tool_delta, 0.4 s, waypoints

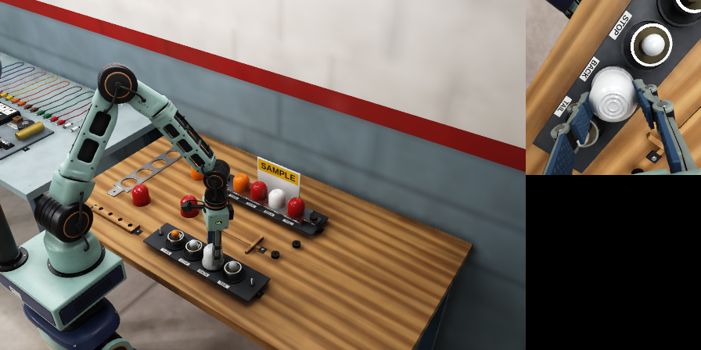R -157 1112 1131, -9 100 -3, -28 0 96, 57. Base. Camera 1190, 0 59 81, 100 1 0

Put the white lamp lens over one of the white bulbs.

R500499502500493500490 B500500500
